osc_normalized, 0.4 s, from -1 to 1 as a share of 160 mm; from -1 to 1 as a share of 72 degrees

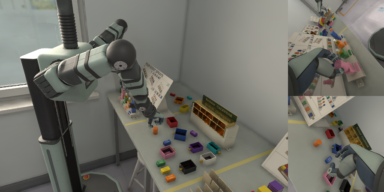R 447 -25 128, -1 -1 -100, 70 72 -1, 12, tips 14 22 91, 14 57 91, 6 37 63, -8 34 56. L 188 446 105, 0 -1 -100, -71 70 0, 22, tips 12 -22 104, 20 -58 105, 5 -57 105, -9 -36 46. Base. Camera 465 -818 708, -9 88 -46, 99 11 2

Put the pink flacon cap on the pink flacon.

[0.000, 0.000, 0.000, 0.000, 0.000, 0.000, 0.70, 0.000, 0.000, 0.000, 0.000, 0.000, 0.000, 0.000, 0.000, 0.000, 0.000, 0.000, 0.000, 0.001, 0.001, -0.019, 0.006, 0.000, 0.000, 0.81, 0.000, 0.000, 0.000, -0.002, 0.007, -0.006, 0.007, 0.002, 0.003, 0.000, 0.000, 0.000, 0.000, 0.000, 0.000]
